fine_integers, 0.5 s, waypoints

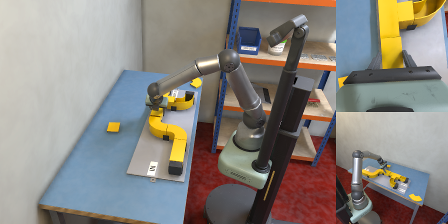R 523 137 86, 23 -50 -84, -94 -34 -5, 59. Base. Camera -139 1255 980, 39 -72 -58, -87 -49 3
52346,13684,8600,22553,-16026,7131,5875,0,0,0

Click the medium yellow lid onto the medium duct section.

52729,13898,8427,22432,-15887,6974,4883,11,4,-1
